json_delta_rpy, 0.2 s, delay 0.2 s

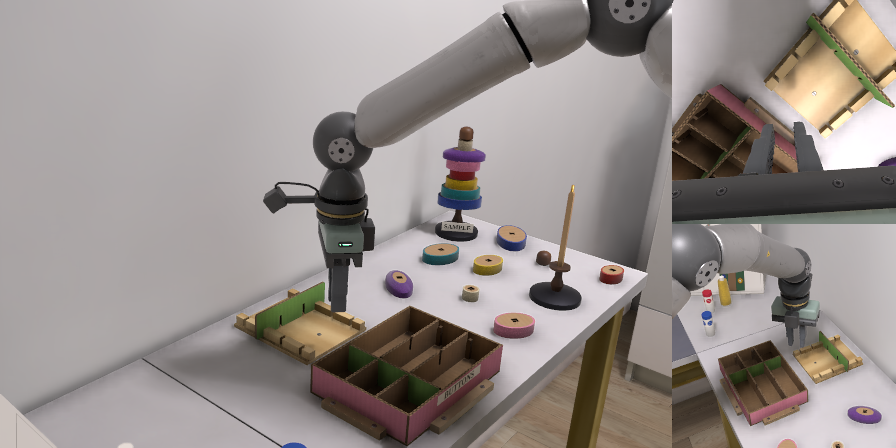R 614 245 91, 0 0 -100, 74 -67 0, 20. Camera 16 963 599, 59 -70 -39, -76 -65 3

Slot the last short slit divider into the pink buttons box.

{"arm": {"position": {"x": 21.9, "y": -4.3, "z": -2.6}, "rotation": {"roll": 0.0, "pitch": -0.3, "yaw": 7.8}}}
